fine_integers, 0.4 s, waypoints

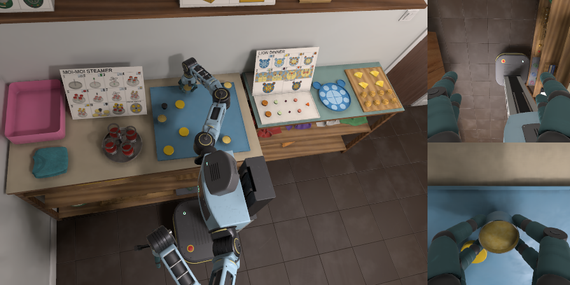R 42 -755 62, 0 0 -100, -100 2 0, 34, tips 19 -24 130, 19 26 131, -19 25 131, -19 -25 130. L 327 177 348, 0 0 -100, 0 -100 0, 112, tips 19 66 131, 19 -66 131, -19 -66 131, -19 66 131. Base. Camera 323 321 1607, -21 -40 -89, -97 21 14
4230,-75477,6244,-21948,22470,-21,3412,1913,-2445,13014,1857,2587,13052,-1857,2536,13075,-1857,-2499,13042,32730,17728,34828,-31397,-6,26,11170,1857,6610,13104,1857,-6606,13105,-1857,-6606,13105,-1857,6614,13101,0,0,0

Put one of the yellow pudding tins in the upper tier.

12632,-70396,10039,-24309,19913,88,1971,1863,-1069,12537,1857,249,12208,-1857,313,12237,-1857,-273,12214,32811,17828,34784,-31415,-6,15,11170,1857,6610,13104,1857,-6606,13105,-1857,-6606,13105,-1857,6614,13101,-8,-21,5
